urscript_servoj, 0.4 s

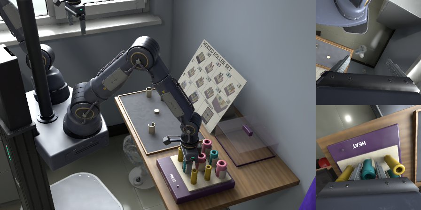R joints 35 29 -24 102 -1 35 -25, 298 -537 69, 0 0 -100, 49 87 0, 38. L joints -32 -15 -16 111 -23 90 19, 282 257 370, 0 0 -100, 0 100 0, 110. Torso joints 531. Base. Camera -458 -1268 1161, 51 62 -60, 78 -62 2
servoj([0.6148, 0.5021, -0.4122, 1.7766, -0.0143, 0.6094, -0.4331]) # right
rq_move(167) # right
servoj([-0.5656, -0.2629, -0.2711, 1.9337, -0.4032, 1.5745, 0.3289]) # left
rq_move(0) # left
set_torso([0.531])
set_base([0.000, 0.000, 0.0000])

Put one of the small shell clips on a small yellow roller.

servoj([0.6056, 0.4886, -0.4181, 1.7765, -0.0209, 0.6257, -0.4274]) # right
rq_move(132) # right
set_base([0.000, 0.000, 0.0004])
